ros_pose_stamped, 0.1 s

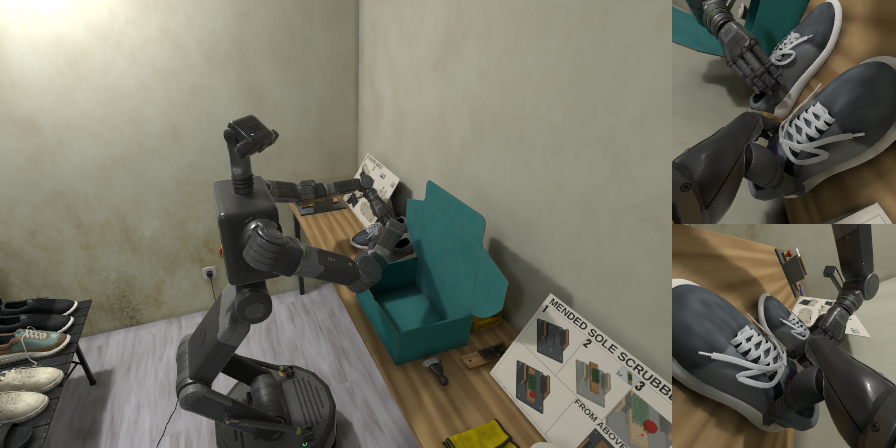R 579 125 878, 41 15 -90, -9 99 13, 93, tips 14 -6 124, 21 98 127, 4 104 125, -13 102 122, -28 101 104. L 643 304 877, 42 -2 -91, 5 100 0, 88, tips 15 1 126, 21 -100 126, 4 -103 126, -12 -102 122, -28 -102 104. Base. Camera -85 -1134 1762, 28 83 -48, 94 -33 -2
right_pose: {position: {x: 0.5793, y: 0.1246, z: 0.8777}, orientation: {x: -0.031, y: 0.974, z: 0.071, w: 0.214}}
right_gripper: {position: 0.0925}
right_thumb: {thumb_x: 0.0136, thumb_y: -0.0065, thumb_z: 0.1244}
right_index: {index_x: 0.0209, index_y: 0.0980, index_z: 0.1266}
right_middle: {middle_x: 0.0036, middle_y: 0.1041, middle_z: 0.1254}
right_ring: {ring_x: -0.0128, ring_y: 0.1021, ring_z: 0.1216}
right_little: {little_x: -0.0283, little_y: 0.1014, little_z: 0.1040}
left_pose: {position: {x: 0.6425, y: 0.3037, z: 0.8773}, orientation: {x: 0.024, y: 0.976, z: -0.007, w: 0.216}}
left_gripper: {position: 0.0877}
left_thumb: {thumb_x: 0.0151, thumb_y: 0.0014, thumb_z: 0.1258}
left_index: {index_x: 0.0211, index_y: -0.0999, index_z: 0.1261}
left_middle: {middle_x: 0.0040, middle_y: -0.1027, middle_z: 0.1258}
left_ring: {ring_x: -0.0125, ring_y: -0.1020, ring_z: 0.1216}
left_little: {little_x: -0.0282, little_y: -0.1016, little_z: 0.1038}
base: {forward: 0.0000, left: 0.0000, turn_left: 0.000}

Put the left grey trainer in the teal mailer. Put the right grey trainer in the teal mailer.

right_pose: {position: {x: 0.5790, y: 0.1247, z: 0.8630}, orientation: {x: -0.031, y: 0.974, z: 0.071, w: 0.214}}
right_gripper: {position: 0.0773}
right_thumb: {thumb_x: 0.0146, thumb_y: -0.0005, thumb_z: 0.1261}
right_index: {index_x: 0.0210, index_y: 0.1002, index_z: 0.1256}
right_middle: {middle_x: 0.0036, middle_y: 0.1025, middle_z: 0.1254}
right_ring: {ring_x: -0.0128, ring_y: 0.0993, ring_z: 0.1216}
right_little: {little_x: -0.0283, little_y: 0.0986, little_z: 0.1048}
left_pose: {position: {x: 0.6426, y: 0.3037, z: 0.8646}, orientation: {x: 0.024, y: 0.976, z: -0.006, w: 0.216}}
left_gripper: {position: 0.0748}
left_thumb: {thumb_x: 0.0151, thumb_y: -0.0120, thumb_z: 0.1269}
left_index: {index_x: 0.0211, index_y: -0.0928, index_z: 0.1278}
left_middle: {middle_x: 0.0040, middle_y: -0.0988, middle_z: 0.1257}
left_ring: {ring_x: -0.0125, ring_y: -0.0999, ring_z: 0.1216}
left_little: {little_x: -0.0281, little_y: -0.0999, little_z: 0.1051}
base: {forward: -0.0001, left: 0.0001, turn_left: 0.000}
